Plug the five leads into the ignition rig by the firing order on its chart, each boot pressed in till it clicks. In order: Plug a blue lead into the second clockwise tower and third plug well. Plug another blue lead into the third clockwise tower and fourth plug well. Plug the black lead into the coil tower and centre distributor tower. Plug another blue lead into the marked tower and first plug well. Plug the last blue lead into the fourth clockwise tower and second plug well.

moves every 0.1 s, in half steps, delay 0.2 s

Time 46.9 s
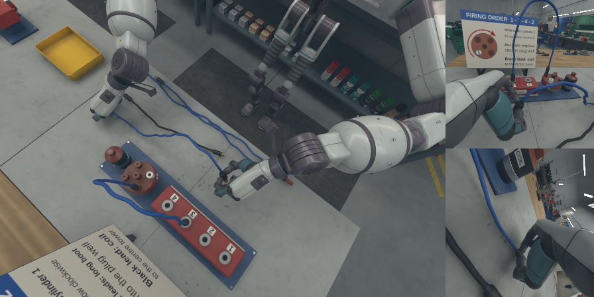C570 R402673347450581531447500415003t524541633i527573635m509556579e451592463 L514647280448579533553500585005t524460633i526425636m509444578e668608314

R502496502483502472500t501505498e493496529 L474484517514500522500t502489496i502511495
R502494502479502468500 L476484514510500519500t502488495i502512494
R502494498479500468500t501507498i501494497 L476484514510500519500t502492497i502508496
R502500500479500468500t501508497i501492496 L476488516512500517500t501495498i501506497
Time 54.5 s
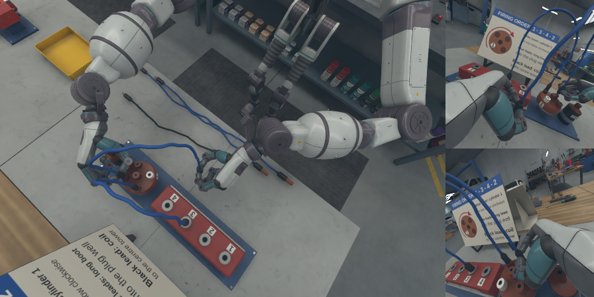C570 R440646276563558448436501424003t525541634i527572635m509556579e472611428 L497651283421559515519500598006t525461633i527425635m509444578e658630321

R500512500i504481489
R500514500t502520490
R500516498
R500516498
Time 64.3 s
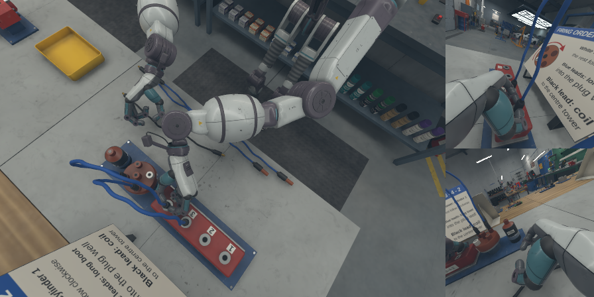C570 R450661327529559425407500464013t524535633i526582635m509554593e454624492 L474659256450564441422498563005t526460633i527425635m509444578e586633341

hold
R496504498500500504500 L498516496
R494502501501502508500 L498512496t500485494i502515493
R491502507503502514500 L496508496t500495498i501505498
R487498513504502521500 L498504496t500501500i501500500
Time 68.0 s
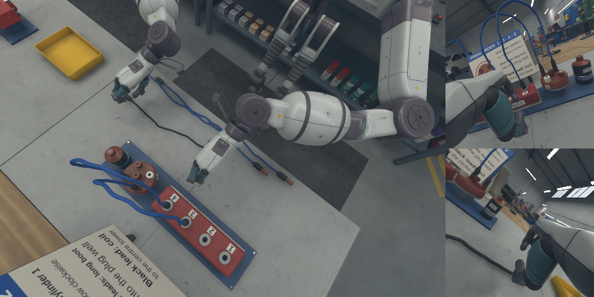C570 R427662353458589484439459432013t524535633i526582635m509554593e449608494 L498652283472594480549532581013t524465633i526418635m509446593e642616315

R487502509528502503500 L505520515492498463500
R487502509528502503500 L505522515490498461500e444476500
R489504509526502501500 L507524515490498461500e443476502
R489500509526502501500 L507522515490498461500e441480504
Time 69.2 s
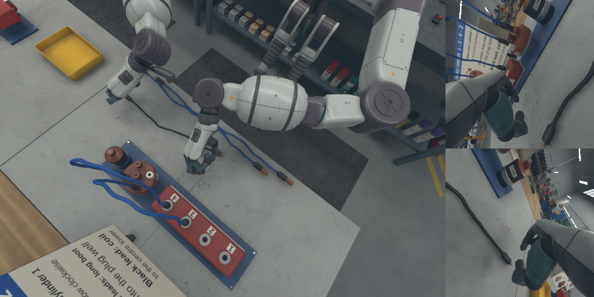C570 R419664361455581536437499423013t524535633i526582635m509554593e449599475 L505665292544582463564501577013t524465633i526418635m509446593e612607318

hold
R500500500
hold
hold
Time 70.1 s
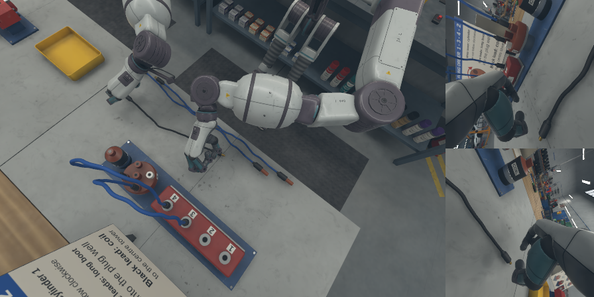C570 R419664362455581537436500423013t524535633i526582635m509554593e449599475 L507665294547581465560500580013t524465633i526418635m509446593e611607318

L526500543500472498500e481512510
L519502532500476498500e485512509
L512500521500484498500
hold
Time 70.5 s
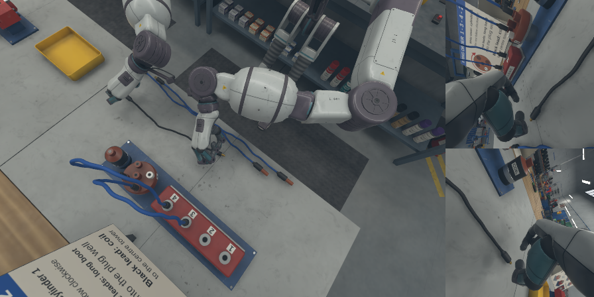C570 R419664362455581537436500423013t524535633i526582635m509554593e449599475 L513665303553581474543501590013t524465633i526418635m509446593e608609320

L502500502
hold
hold
R500508500e500496500 L500508500
R500518500 L500516500
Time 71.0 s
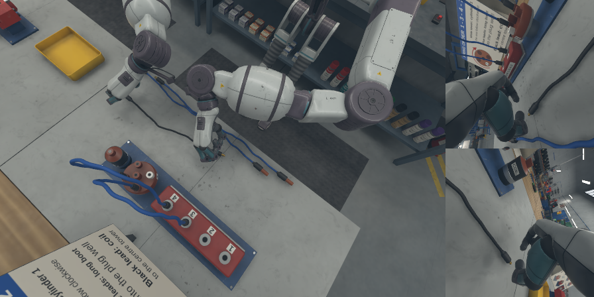C570 R419664362455581537436500423013t524535633i526582635m509554593e449599475 L514665305554581477539500592013t524465633i526418635m509446593e607610320

R500528500500498500500 L502528500
R502536500 L502536500
R502536500 L500536500
R500530500 L500532500
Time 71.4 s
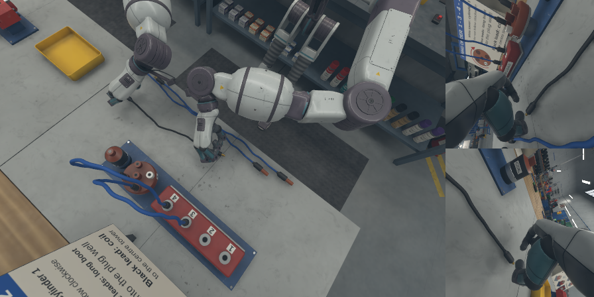C570 R419669362455581537437500423013t524535633i526582635m509554593e449601475 L514669305555581477539500592013t524465633i526418635m509446593e607613321

R500526502 L500526500
R500524502 L500522500
R500516500 L500516500
R500512500 L500512500
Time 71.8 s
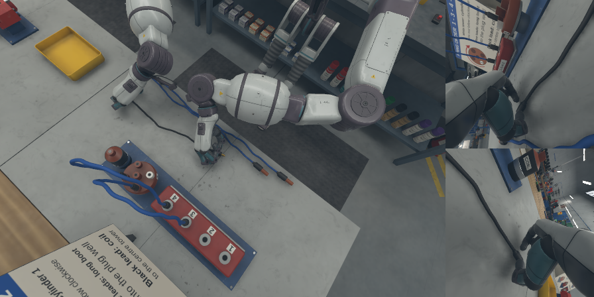C570 R419675362454581537437500422013t524535633i526582635m509554593e450604474 L514676305555580477539500592013t524465633i526418635m509446593e607616322

Ri499500501e500498496
Ri499501501 L500510500
Rt500502499i500498500m500500499 Li500501501
Rt501505499i501497500m500499496
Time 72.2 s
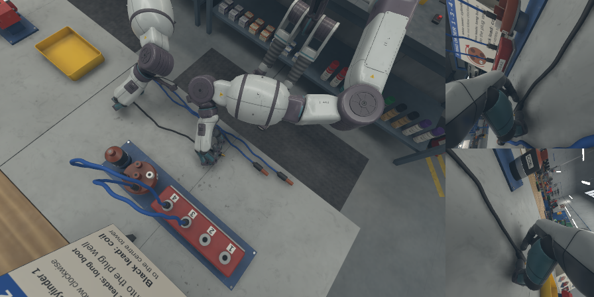C570 R419675362454581536437499423013t524535633i526582634m509554593e450604474 L514677305554581477539501592013t524465633i526418635m509446593e607617323

Ri501496499
R500508498t501504499m500500496 L500508500
R500504500t500503499i500495499m500500496 L500506500t500499500i500502500
Rt501507497i501493498m500500496 Lt500496500i500505500
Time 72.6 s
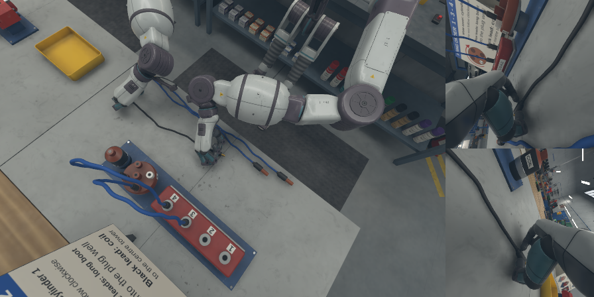C570 R419676362454581536437499423008t525539632i526580633m509553589e450604474 L514677305554581476539501592013t524465633i526418635m509446593e607617322

R500502500t501508497i502492498m500500496
Rt501508497i501492498m500500496
Rm500500496 Lt500498500i500504501
Rt500508498i501492498m500500496 Li500504501
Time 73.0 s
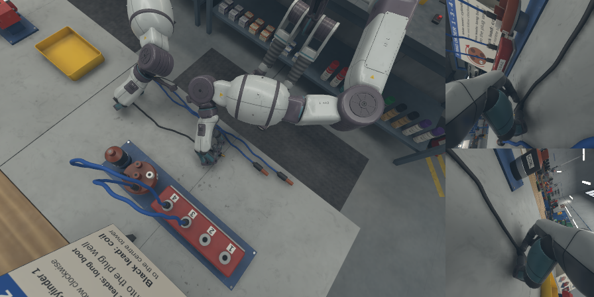C570 R419676362454581537437500422002t525543631i527576632m509554584e450604474 L514677305554581477539501592008t524462633i526421635m509446593e607617322

Rt500509497i501491497m500501497 Li500504501
L502506502t500497500i500505500
Rt501510496i502490496m500502499 Lt500497500i500505500
Rm500501499 Lt500496500i500505500
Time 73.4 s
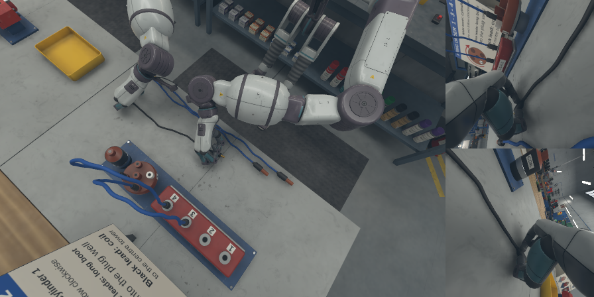C570 R419676362454581537437500422001t525543632i527575633m509554580e450603474 L514676305554581477539501592005t524461633i526424635m509446593e607616322

Lt500499499i500502499
Lt501494497i501506497m500500497
Lt502490494i502510494m500501496
Lt502489495i502511495
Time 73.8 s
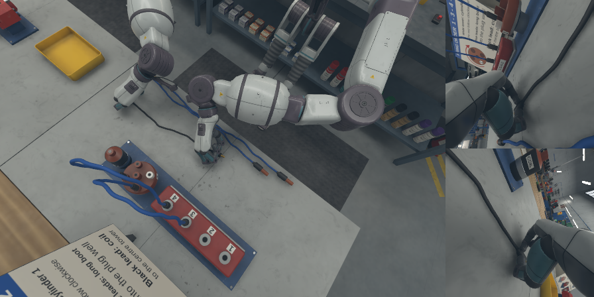C570 R419675362454581537437500422002t525543632i527575634m509556579e450603474 L514676305554581477539501592003t524459634i527426635m509446593e607616322

Lt501489495i502512495m500500496
Lm500500496
Lm500500496
Lm500500496
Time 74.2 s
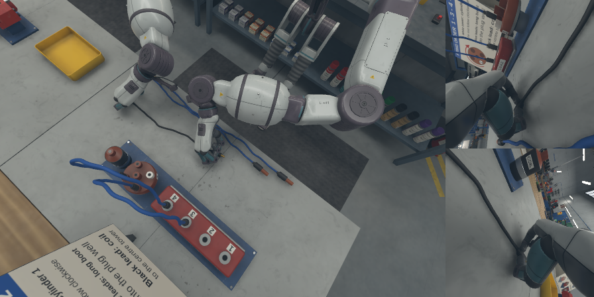C570 R419675362454581537437500422002t525543632i527575634m509556579e450603474 L514676305554581477539501592001t524458633i527426635m509446587e607616322

hold
Rt501508497i501492497 Lt502489495m500500496
Rt500503499i500497499
Rt500499500i500501500
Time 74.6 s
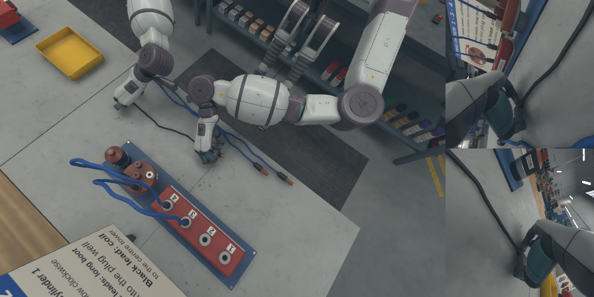C570 R419675362454581537437500422002t525543632i527575634m509556579e450603474 L514676305554581477539501592001t524458633i527427635m509446583e607616322

Lm500499498
Rt500499500
R498504500t500499500i500502501
Rt500497500i499504501 Lm500498499
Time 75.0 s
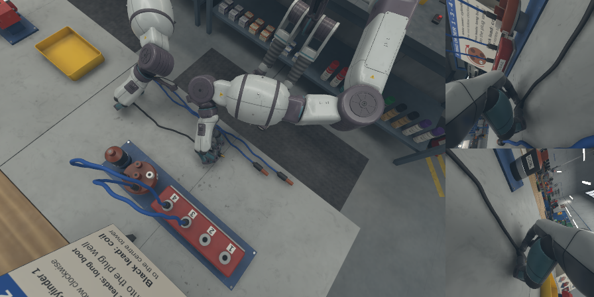C570 R419676362454581537437500422004t525542632i527576633m509556579e450603474 L514676305554581477539501592001t524458633i527427635m509446580e607616322

Rt500495500i499506501
Ri499506501
Rt500498500i500505501
Ri500504501
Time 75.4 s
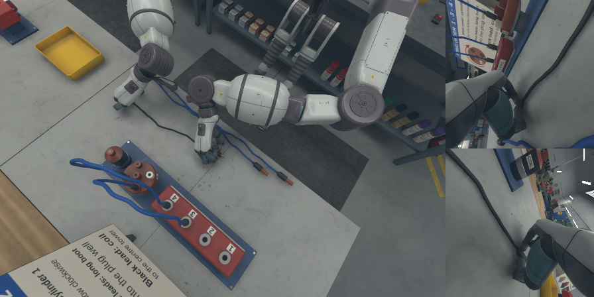C570 R419676362454581537437500422009t524538632i526579633m509556579e450603474 L514676305554581477539501592002t524458633i527427635m509444578e607616322

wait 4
R498498500i500501502
R498490500
R498468498
R498448498t500499501i500499500m500499505
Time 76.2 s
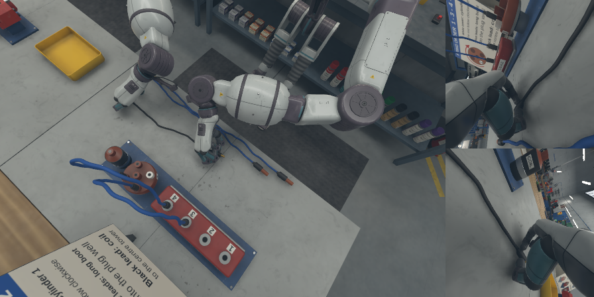C570 R419675362454581537437500422012t524537632i526583634m509556579e450603474 L514676305554581477539501592003t524458633i527427635m509444578e607616322

R500448500t500498501i500498500m500498509
R500462500i499499500m500499511e496478502
R500480500
R498494500m500501505
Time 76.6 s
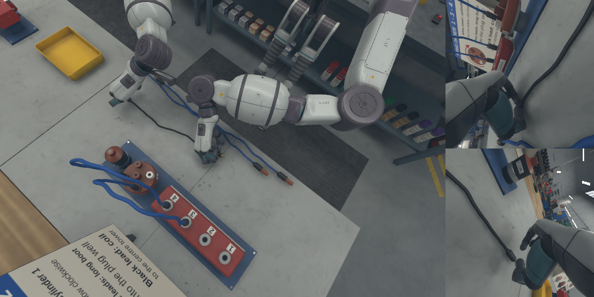C570 R419667362454581537437500422012t524536633i527582635m509554583e449600475 L514676305554581477539501592003t524458633i527427635m509444578e607616322

Rt500499500
Rm500500502
R500502498
R498508498
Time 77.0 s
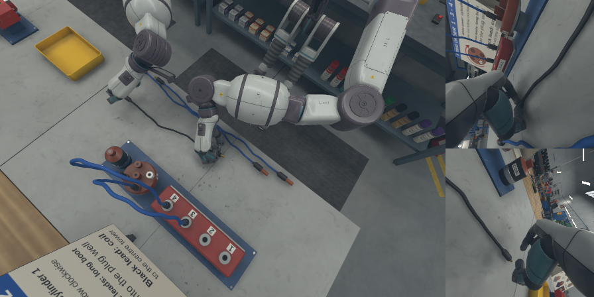C570 R419664362454581537437500422013t524535633i526582635m509554592e449598475 L514676305554581477539501592003t524458633i527427635m509444578e607616322

R498518498500498500500
R496530498500494500500
R496538496500494500500
R498536498500496500500
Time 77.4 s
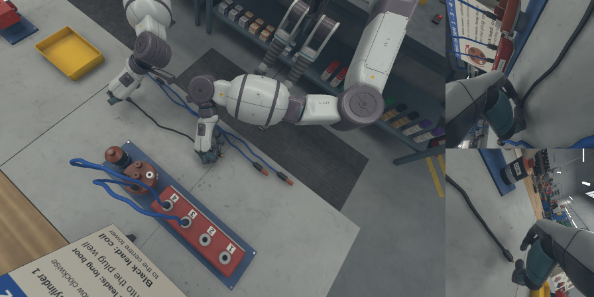C570 R419667362454581536438500421013t524535633i526582635m509554592e449600475 L514676305554581477539501592003t524458633i527427635m509444578e607616322

R500530498
R500528498500498500500
R500526498
R498518500e500502498
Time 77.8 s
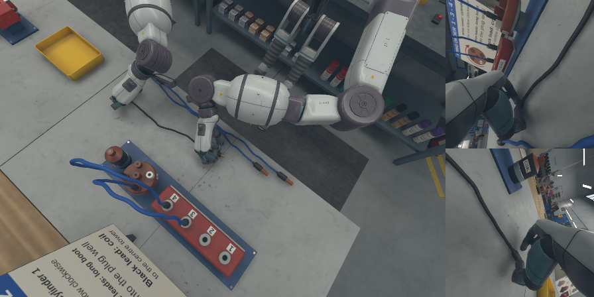C570 R419673361453581535440500420013t524535633i526582635m509554592e450602475 L514676305554581477539501592003t524458633i527427635m509444578e607616322

R498512500e500498498
R500512500i500501501
Ri500501502
hold
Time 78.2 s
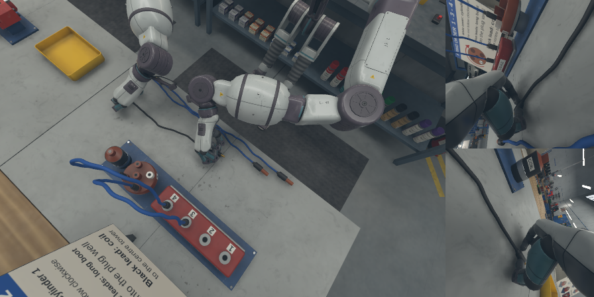C570 R418675361453581535440499420013t524535633i526581634m509554592e450603475 L514676305554581477539501592003t524458633i527427635m509444578e607616322

Rt500500501
hold
R500508500
R500506500t500501501i500500502
Rt500504500i500496501
hold
Rt500504499i501495500
Rt500502500i501495500
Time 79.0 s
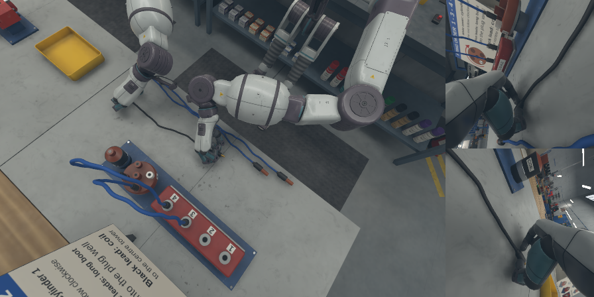C570 R419675361453581535440499420011t524536634i526581635m509554592e450603475 L514676305554581477539501592003t524458633i527427635m509444578e607616322

Ri501495500
Rt500502500i500496500
Rt500503500i500496501
Rt500499500i500500501
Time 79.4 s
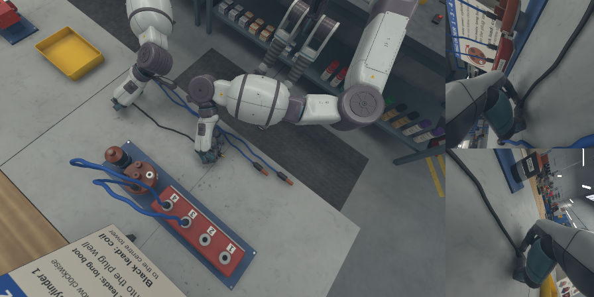C570 R418675361453581535440499420005t524540633i527576635m509554592e450603475 L514676305554581477539501592003t524458633i527427635m509444578e607616322

Rt501503498i501496499m500500499
Rt501508496i501492496m500500496
Rt501512494i502489494
Ri502490495m500500496
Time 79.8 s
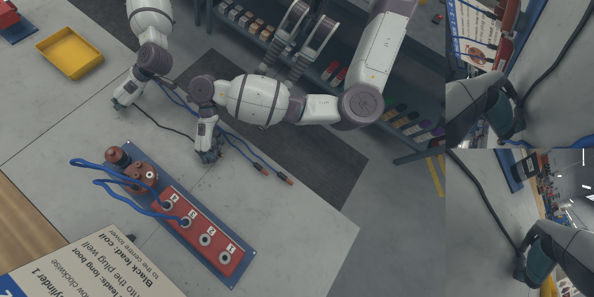C570 R418675361453581535440499420003t524541633i527574635m509554592e450603475 L514676305554581477539501592003t524458633i527427635m509444578e607616322

Rt501511495i502489495m500500496
Rm500500496
Rm500500496
Rm500500496
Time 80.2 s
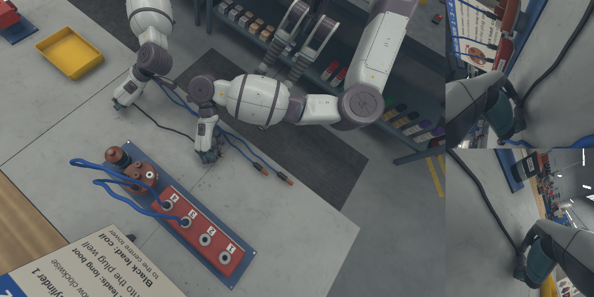C570 R418675361453581535440500420002t524542633i527573634m509554586e450603475 L514676305554581477539501592003t524458633i527427635m509444578e607616322

R500504500 L500504500502500500500
R500498500498500496500m500500496 L500498500504502504500
R500488500493500491500 L500488500505502511500e519492490
R502474500488500483500t501510496i502490496m500501497 L500476500508500519500t501490496i502510495
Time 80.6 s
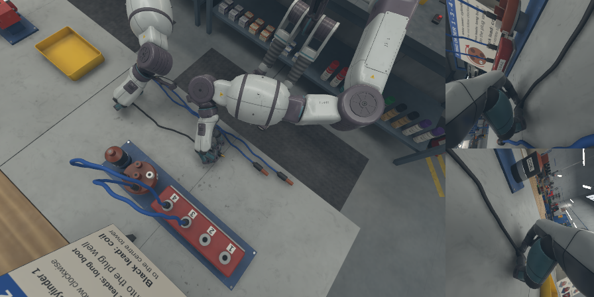C570 R418675361453581535440500420002t524542633i527573634m509554582e450603475 L514676305554581477539500592002t524458633i527427635m509444578e608617322

R502466500482500476500t501506498i501494498 L498466502513500527500t500494497i501507496
R504468498479498470500t501505498i501495498m500501499 L498470504515502532500t500496498i501505497
R506476499477498468500t501506497i501494497e492488543 L496476502515502534500t501495497i501506497
R505476494477498468500t501505498i501495498e494492540 L492478499516502536500
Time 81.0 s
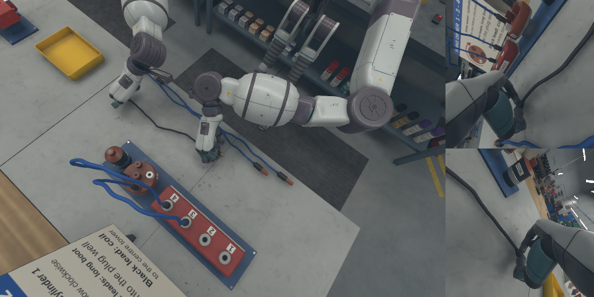C570 R419670360465590526440500420002t524541633i527573635m509555579e448602483 L513671306540590483540500592003t524458633i527427635m509444578e616616319

R505476490477498470500t500506497i501494497e496498536 L486478497516502536500t501495498i501505498
R509478489477498470500t500508497i501493496e499500532 L481478494517504534500t500494498i501506497
R509478489477500468500t501509496i502491495 L479478492517506534500t501492497i502507496
R510476483477500468500t501510496i502490495 L475476489516506536500t501491497i502508496
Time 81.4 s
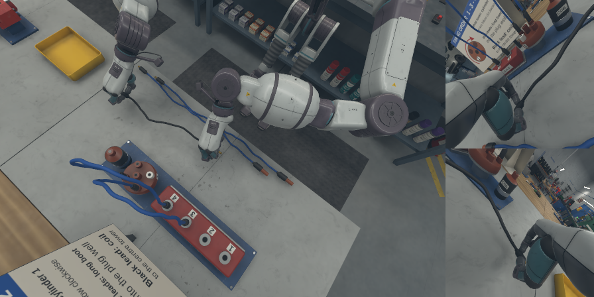C570 R421666359483598512441500419003t525541633i527573635m509556578e448600488 L510667306519598491541500591003t524459633i527427635m509444578e625618318

R512476481477500468500t501511495i502489494 L473476491517506534500t502490496i502510495e538512498
R514474479477500470500 L469476491519508534500t501489495i501511494e534510499
R516474480479500470500t501513495i502488494 L467476491519508534500e532514501
R516474478479500470500t502513495 L467476493519510534500
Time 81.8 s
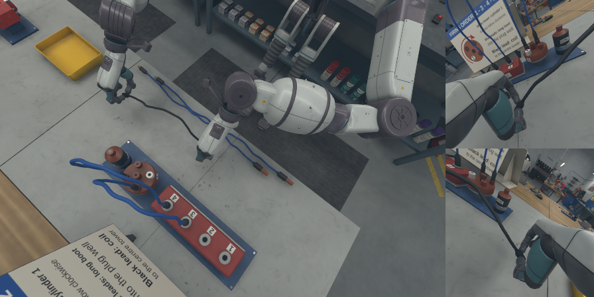C570 R425660354508599494442500419002t524541633i527573635m509556578e448602494 L503661304492600504545500589002t524458633i527427635m509444578e635621317

R519476476479502470500 L466476497519512532500
R521474476477502470500 L462474498519514532500
R523476476477502471500t501511495i502489494 L462474500519514532500
R523476476479502472500i502488494e504514504 L464478502521512532500
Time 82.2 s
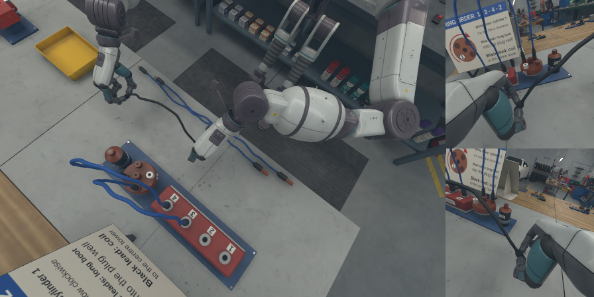C570 R429655349527594481441500419002t524542634i527573635m509556578e448604495 L496656304473595517551499586003t524458633i527427635m509444578e639623318

R525472474479504470500i502489494e504516502 L463474504521510532500
R527472473477504470500t501509496i502490495e506522505 L463474506521508530500
R529476473477504470500t501508497i501491496 L461474510523506530500
R527472473477504471500t501509496i502490495 L461474512523506530500
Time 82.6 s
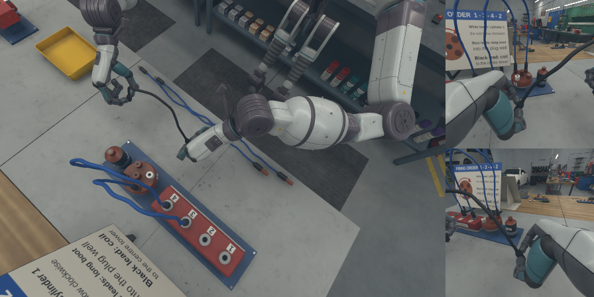C570 R435648343545583466440500420002t524542634i527573635m509556578e449607496 L487650305455583533559500581003t524458633i527427635m509444578e640627319

R525474474479504474500t501510495i502489494 L465476512521506528500e491524511
R520482482484504478500t502512494i503488493 L475482508516504522500e493516509
R513488489489502485500t501511495i502489494 L483488506511502515500e495512508
R507494495t502509496i502490495 Lt502490496i502510495e498510504
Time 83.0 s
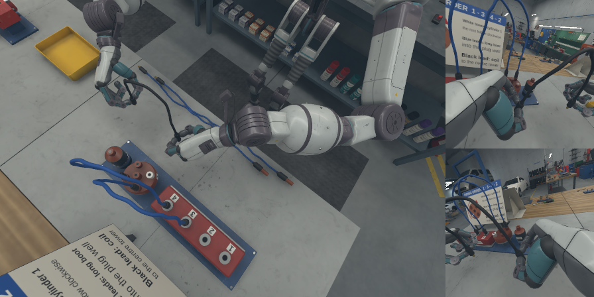C570 R442641336560563451437500422002t524542634i527573635m509556578e450614495 L478642308440563549563500578003t524458633i527427635m509444578e638633322

Rt501505498i501494497 L498500502t501494497i501506497
Ri501494497 Lt501495498i501505498
hold
hold
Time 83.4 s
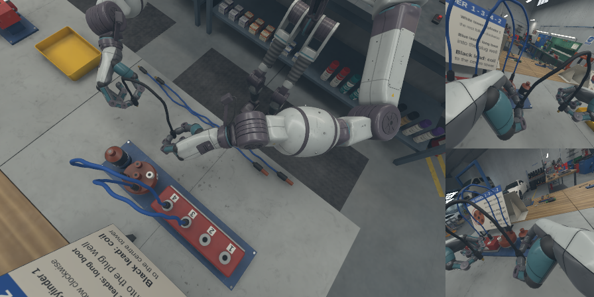C570 R443640335563559449437500422002t525542634i527573635m509556578e451615495 L476642309438559551563500577003t524458633i527427635m509444578e637634323

hold
R495500491500504500500 L498504500500494500500
R486498480500508500500 L494508501500488500500
R476496463500512500500 L488514503500482500500i501506497
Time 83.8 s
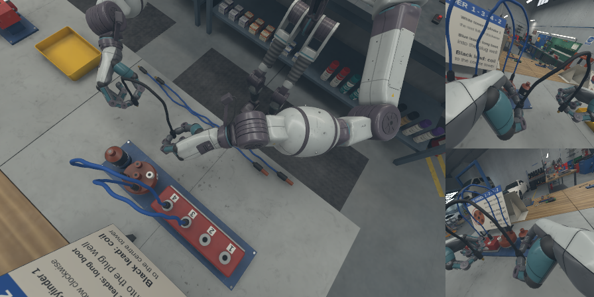C570 R443640335563559449437500422002t525541634i527573635m509556578e451615495 L476641308437559551563500578003t524459633i527427635m509444578e637635323

R467494450500518500500e498486458 L482518502500474498500i501505497
R460494442500522500500t500506497e499482452 L479522504500468498500i501506497
R458492439500522500500t501508497i502492496e501482446 L478522504500466500500t501493497i501507496
R456492437500522500500t501509496i502491495e504486442 L477526506500464498500t501492497i501508496
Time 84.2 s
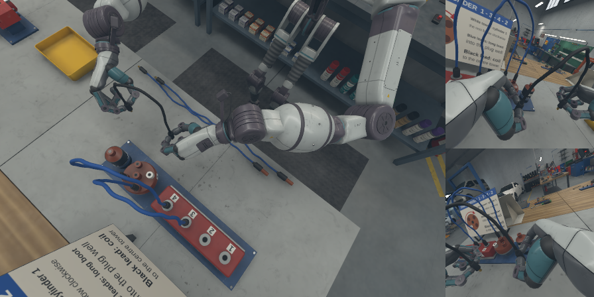C570 R438639328559559444431501428002t524541634i527573635m509556578e451614489 L474644308432559543553499585003t524459633i527427635m509444578e636638325

R456492437500522500500t501510496i501490495e504486440 L476522504498464498500t501491496i502509496
R458494439500524500500t501511495i501489494 L476522504498466498500t501489495i502510495
R460494444500522502500t501512494i502488493 L478520504500468500500t501488495i502511494e456534534
R470494457500516502500 L483512504500474500500
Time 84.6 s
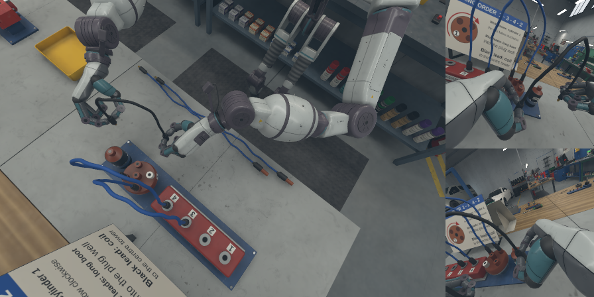C570 R427638313549558435420502441002t524542634i527573635m509556578e452611474 L469649308423560523527499596003t524459633i527427635m509444578e626650334

R481494472500512502500 L490510503498484498500i502512494
R491498487 L496504502498492500500t502487494
Rt502511495i502489494 Lt501489495i502511495
Rt501507497i501493496 L500500502t501493497i501507497
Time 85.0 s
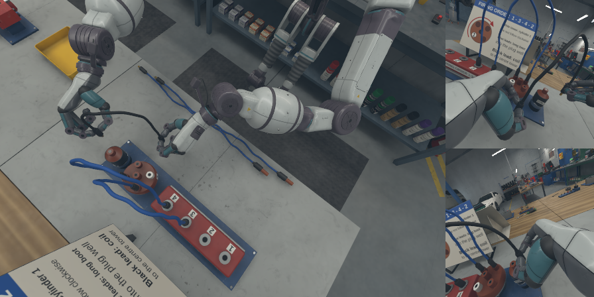C570 R422637305543558431414501448002t524542634i527573635m509556578e453610468 L466652307421561511513498599003t524458633i527427635m509444578e621653337

Rt501505498i501494497 Lt501494498i501506497
hold
hold
R503500494
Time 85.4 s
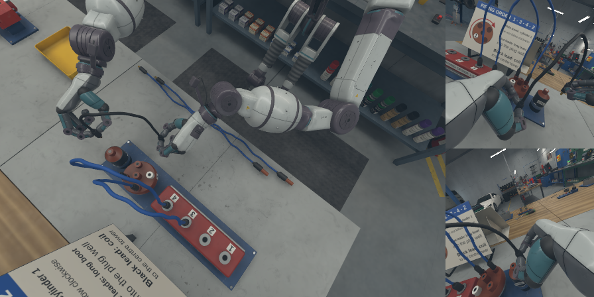C570 R421637305542558430414501449002t524541634i527573635m509556578e453610467 L465652308421560510511499599003t524459633i527427635m509444578e621653338

R507502489500500498500
R514502477
R521504470498500498500
R524504464
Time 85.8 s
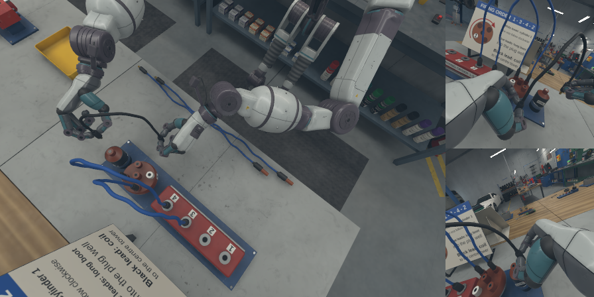C570 R422637303542558430414502450002t524541634i527573635m509556578e454610465 L465652308421560510511499599003t525459634i527427635m509444578e621653338

R519506468498502498500
R515506475
R510510485
R505512494498500500500e503500494
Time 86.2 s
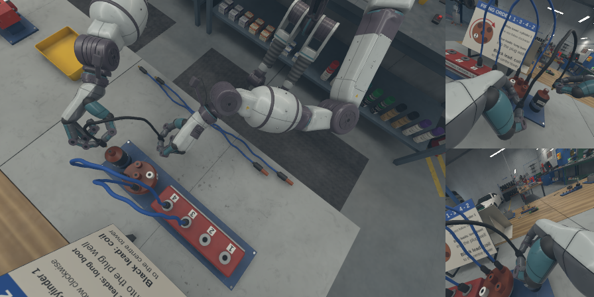C570 R426638297543557429414502450002t524541634i527573635m509556578e455611460 L465652307421560510511499599003t525459634i527427635m509444578e621653338

R502514498
R498514500
R500516500
R500508500
